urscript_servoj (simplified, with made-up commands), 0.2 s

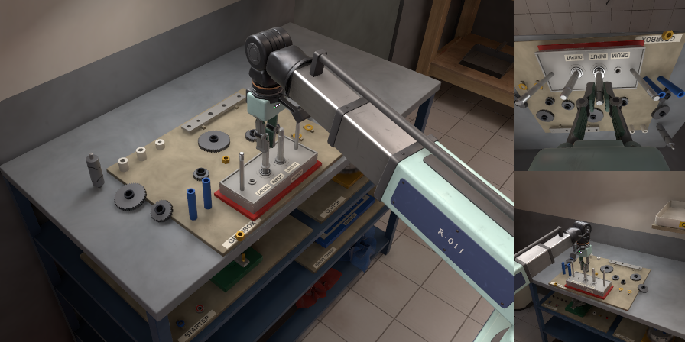R joints 11 99 104 104 0 -99 -12, 699 -120 139, 0 0 -100, -2 100 0, 14. Torso joints 614. Base. Camera 125 540 826, 50 -55 -66, -73 -68 1
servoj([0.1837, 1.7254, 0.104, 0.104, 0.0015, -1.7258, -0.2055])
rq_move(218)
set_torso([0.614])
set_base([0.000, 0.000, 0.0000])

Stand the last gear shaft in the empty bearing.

servoj([0.1839, 1.7053, 0.103, 0.103, 0.0023, -1.7054, -0.2057])
rq_move(236)
